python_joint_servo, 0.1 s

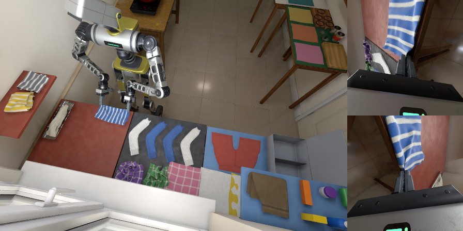R joints -4 39 -58 121 -31 -68 -14, 328 -147 802, 74 -2 -67, 67 -2 74, 3. L joints 49 28 -117 116 -12 -90 23, 332 81 802, 74 -1 -67, -67 2 -74, 3. Torso joints 474. Base. Camera 845 557 1980, -43 -9 -90, -25 97 2
right.servo_j([-0.077, 0.680, -1.013, 2.119, -0.538, -1.189, -0.242])
right.gripper.move(0.003)
left.servo_j([0.857, 0.482, -2.048, 2.032, -0.204, -1.578, 0.407])
left.gripper.move(0.003)
torso.move(0.474)
base.move(0.000, 0.000, 0.000)

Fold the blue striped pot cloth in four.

right.servo_j([-0.072, 0.678, -1.011, 2.113, -0.530, -1.187, -0.244])
right.gripper.move(0.006)
left.servo_j([0.858, 0.482, -2.046, 2.027, -0.199, -1.570, 0.407])
left.gripper.move(0.006)
base.move(-0.024, 0.000, 0.000)
